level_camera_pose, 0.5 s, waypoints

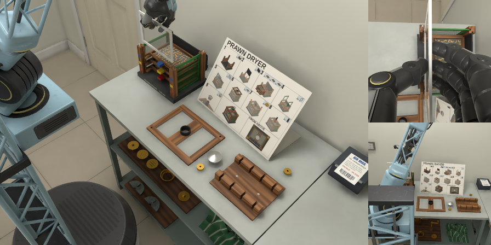R -115 732 1183, -23 88 41, 77 -9 63, 0, tips 0 -12 175, 30 9 177, 0 9 178, -30 10 178. Camera 1066, 0 74 67, 100 0 0
R471683546477588541577491563000t500500500i500500500m500500500r500500500

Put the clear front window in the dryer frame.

R471684547476588541577491563000t500524488i500488494m500486494r500485493
